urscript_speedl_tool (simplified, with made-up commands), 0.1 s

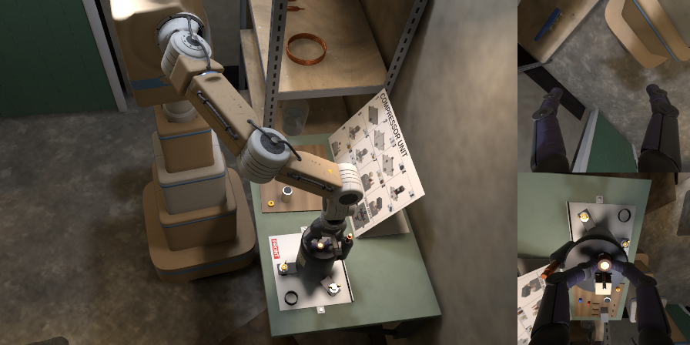R 216 1153 516, -3 100 -1, -99 -3 -13, 13, tips 0 -14 143, 0 16 145. L -273 1455 1392, 5 100 7, -49 9 -87, 126, tips 0 74 146, 0 -73 147. Base. Camera 2181, 3 84 55, 100 -4 0

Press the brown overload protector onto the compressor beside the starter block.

right: speedl(in_tool([0.008, 0.004, -0.043, 0.00, 0.00, 0.00]), a=5)
right: rq_move(255)
right: set_thumb([0.000, 0.000, 0.000])
right: set_index([0.000, 0.000, 0.000])
left: speedl(in_tool([0.006, 0.000, -0.002, 0.00, 0.00, 0.00]), a=5)
left: rq_move(0)
left: set_thumb([0.000, 0.000, 0.000])
left: set_index([0.000, 0.000, 0.000])
set_base([0.000, 0.000, 0.00])
